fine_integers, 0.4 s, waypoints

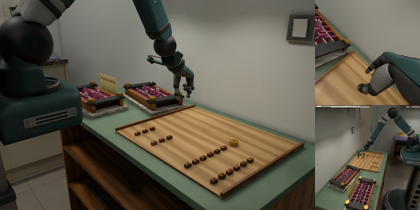R 614 43 936, 2 3 -100, 100 1 2, 22, tips 15 22 124, 15 74 127, 6 43 74. Base. Camera -124 -663 1254, 61 72 -33, 76 -65 -1
61386,4263,93642,-22076,-22227,-554,2189,1515,2157,12429,1456,7356,12666,617,4337,7377,0,0,0

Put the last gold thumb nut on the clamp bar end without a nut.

60324,-11289,93651,-24734,-19466,-103,2160,1491,2194,12426,1442,7307,12664,608,4351,7403,-1,0,-2
